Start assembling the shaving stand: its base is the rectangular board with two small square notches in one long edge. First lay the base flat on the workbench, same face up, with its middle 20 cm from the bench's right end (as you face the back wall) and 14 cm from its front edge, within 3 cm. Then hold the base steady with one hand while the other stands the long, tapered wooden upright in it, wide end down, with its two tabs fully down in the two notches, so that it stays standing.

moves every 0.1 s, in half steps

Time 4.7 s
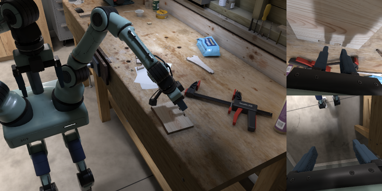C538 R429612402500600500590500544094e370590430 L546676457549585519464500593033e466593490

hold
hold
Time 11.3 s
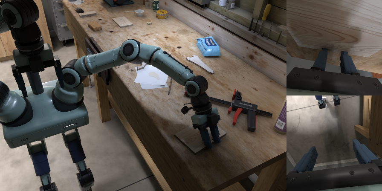C538 R429612402500600500590500544094e370590430 L569683408530585456582500557033e494624482

hold
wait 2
L499490502
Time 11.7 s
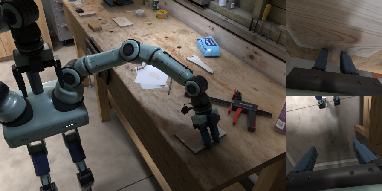C538 R429612402500600500590500544094e370590430 L569683408530585456582500557033e494624482

L501478503
L505458513501496498500
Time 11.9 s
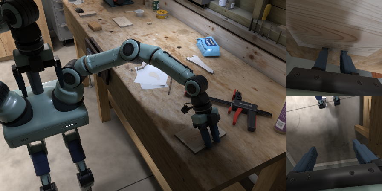C538 R429612402500600500590500544094e370590430 L569681409531585456582500557033e493624482

L510446529501492498467
L520444560499484497500
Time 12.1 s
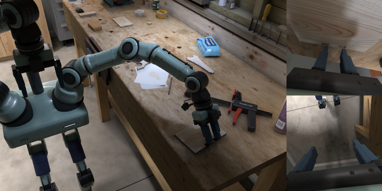C538 R429612402500600500590500544094e370590430 L569677410532584457581499559021e492622482

R500502500 L530452590497476496500
R503512504503504499500 L538468616498470495500
